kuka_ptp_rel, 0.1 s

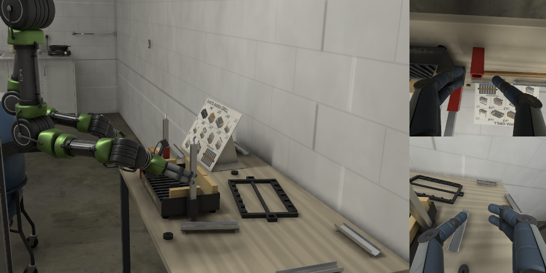R joints 43 -8 101 61 -80 12, 529 -413 214, 90 -16 -39, -6 -96 26, 37, tips 0 -28 145, 12 27 146, -12 27 146. L joints -25 -19 100 -56 -72 -38, 458 182 96, 67 -2 -75, 4 100 0, 51, tips 0 35 145, 12 -34 147, -12 -34 147. Torso joints 794. Base. Camera 134 -1739 728, 31 91 -26, 95 -31 2

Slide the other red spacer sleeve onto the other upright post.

R: GRIP(37.1)
L: PTP_REL {A1 0.42, A2 1.06, A3 -1.89, A4 -0.24, A5 0.80, A6 0.50}
L: GRIP(43.2)
L: SET_thumb({thumb_x 0.0, thumb_y -4.1, thumb_z -0.5})
L: SET_index({index_x 0.0, index_y 3.2, index_z -0.5})
L: SET_middle({middle_x 0.0, middle_y 3.5, middle_z -0.5})
